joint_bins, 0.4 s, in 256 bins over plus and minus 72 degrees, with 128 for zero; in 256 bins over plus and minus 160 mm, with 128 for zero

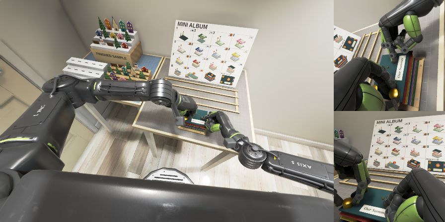R joints 28 70 -78 135 -40 -43 139, 378 -135 63, 38 65 -66, 91 -17 37, 0, tips 21 44 80, 17 51 125, 6 44 74, -10 40 66, -22 39 60. L joints 72 26 -87 116 54 -61 32, 378 -53 72, 1 1 -100, -47 88 0, 14, tips 16 -32 124, 24 -63 125, 6 -60 124, -10 -40 64, -21 -39 57. Torso joints 392. Base. Head 5 57. Camera 90 6 548, 55 5 -83, 9 -100 0

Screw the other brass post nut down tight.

128 128 128 128 128 128 128 0 128 128 128 128 128 128 128 128 128 128 128 128 128 128 128 133 124 128 103 192 132 27 0 128 128 128 128 130 127 128 129 128 128 128 124 128 128 125 128 128 128 128 128 128
